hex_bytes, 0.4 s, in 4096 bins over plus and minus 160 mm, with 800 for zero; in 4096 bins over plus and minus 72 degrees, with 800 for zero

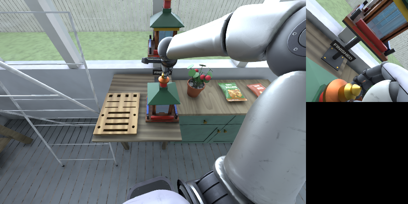R 61 348 454, 0 100 0, 24 0 97, 11, tips 9 27 103, 18 54 105, 4 47 102, -8 36 47. Base. Head -15 51. Camera 1438, 0 78 63, 100 0 0

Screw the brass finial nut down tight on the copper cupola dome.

7D47F88097FF7FD7C1FEF8008008007FD7EE7F780E839828800800800800800800800800
